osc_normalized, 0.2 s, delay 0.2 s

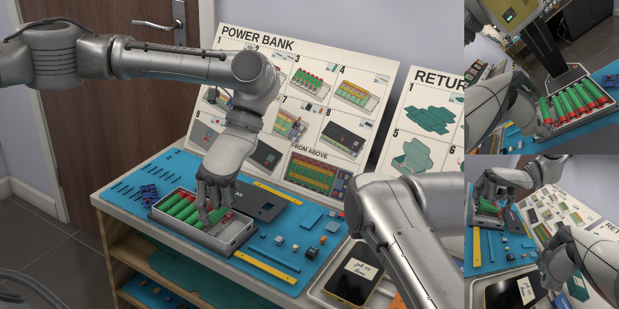R 657 -265 82, 18 19 -97, 64 72 26, 0, tips 23 48 87, 19 52 135, 7 47 80, -11 44 72. L 580 -41 62, -1 -1 -100, 99 15 -1, 41, tips 12 -11 134, 17 -87 136, 7 -48 68, -11 -47 60. Base. Camera 65 -489 604, 66 53 -53, 63 -78 0

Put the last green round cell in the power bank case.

[0.000, 0.000, 0.000, 0.000, 0.000, 0.000, 1.00, 0.000, 0.000, 0.000, 0.000, 0.000, 0.000, 0.000, 0.000, 0.000, 0.000, 0.000, 0.000, 0.002, 0.001, -0.002, -0.001, 0.005, -0.003, 0.50, 0.000, 0.000, 0.000, 0.000, 0.000, 0.000, 0.000, 0.000, 0.000, 0.000, 0.000, 0.000, 0.000, 0.000, 0.000]
